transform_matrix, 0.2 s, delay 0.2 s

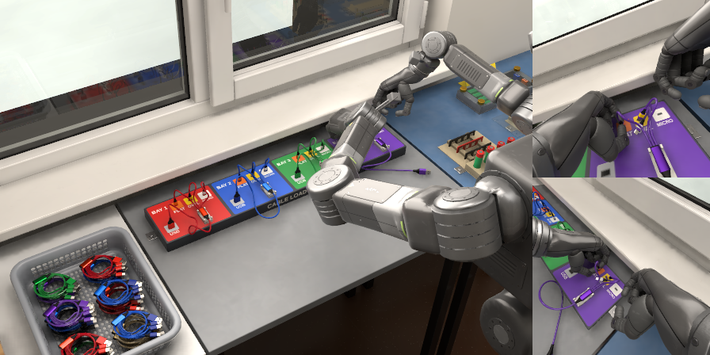R 624 -145 72, -35 23 -91, 87 43 -23, 9, tips 18 30 106, 17 64 108, 6 43 74, -10 40 66, -21 39 59. L 652 -38 28, 13 -33 -93, -99 -10 -11, 0, tips 18 -36 106, 19 -52 108, 7 -45 63, -10 -43 56, -22 -42 51. Base. Camera -462 888 1160, 64 -38 -67, -51 -86 0
right matrix: -0.338 0.873 -0.352 0.624 0.872 0.431 0.232 -0.145 0.354 -0.229 -0.907 0.072; gripper: 0.009; thumb: 0.018 0.030 0.106; index: 0.017 0.064 0.108; middle: 0.006 0.043 0.074; ring: -0.010 0.040 0.066; little: -0.021 0.039 0.059
left matrix: 0.053 -0.989 0.135 0.652 -0.938 -0.096 -0.332 -0.038 0.342 -0.109 -0.934 0.028; gripper: 0.000; thumb: 0.018 -0.036 0.106; index: 0.019 -0.052 0.108; middle: 0.007 -0.045 0.063; ring: -0.010 -0.043 0.056; little: -0.022 -0.042 0.051
base: 0.000 0.000 0.000

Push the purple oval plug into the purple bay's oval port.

right matrix: -0.319 0.878 -0.356 0.627 0.876 0.417 0.243 -0.147 0.361 -0.234 -0.903 0.074; index: 0.017 0.064 0.107
left matrix: 0.057 -0.990 0.129 0.651 -0.940 -0.097 -0.327 -0.038 0.336 -0.103 -0.936 0.020; thumb: 0.020 -0.051 0.097; index: 0.022 -0.037 0.097; middle: 0.007 -0.045 0.062; ring: -0.011 -0.043 0.056; little: -0.021 -0.041 0.051
